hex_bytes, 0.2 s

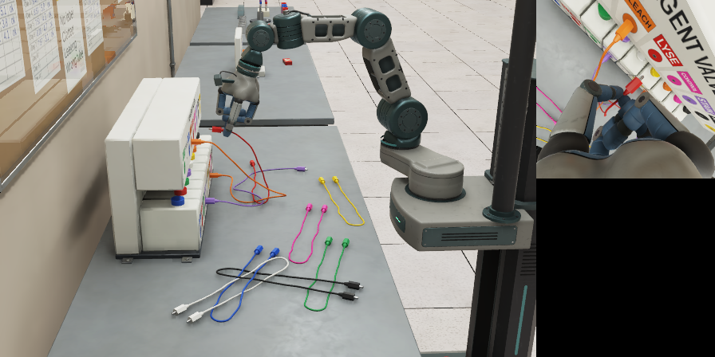R -112 564 1784, -34 94 -2, -3 1 100, 0, tips 0 -18 156, -23 0 94, 0 -4 148, 15 0 121. Base. Camera 789, 0 37 93, 100 1 0

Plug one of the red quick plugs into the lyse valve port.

8BE7D58BF8068007DDFFF800800800800800800800800800800800800800800800
